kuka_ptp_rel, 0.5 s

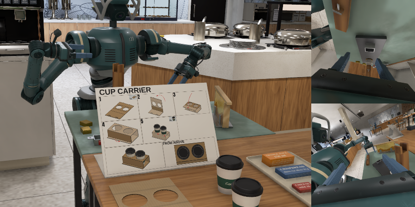R joints 14 46 31 117 -41 91 -26, 313 -269 327, 6 100 -7, 98 -7 -17, 110. L joints 70 70 -68 121 113 -67 -47, 377 171 139, -1 -64 -77, 100 -3 2, 76. Torso joints 308. Base. Camera 1907 -880 572, -82 51 -27, 52 85 3

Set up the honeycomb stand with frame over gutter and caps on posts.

L: PTP_REL {A1 -8.08, A2 17.06, A3 0.56, A4 -6.28, A5 8.87, A6 -7.65, A7 -29.64}
